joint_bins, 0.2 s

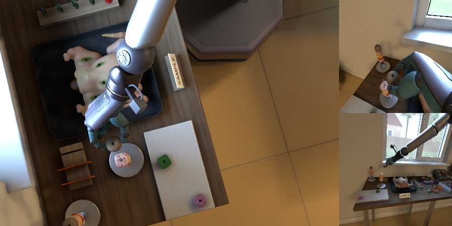R joints -10 42 5 86 -75 3 125, 722 191 243, 28 55 -79, 90 -45 0, 19, tips 15 24 124, 15 70 125, 6 45 63, -10 42 56, -22 42 51. Torso joints 788. Camera 667 311 1333, -7 -7 -99, -69 72 0

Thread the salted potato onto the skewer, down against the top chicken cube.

128 130 130 125 129 130 127 9 128 128 128 128 128 128 128 128 128 128 128 128 128 128 128 128
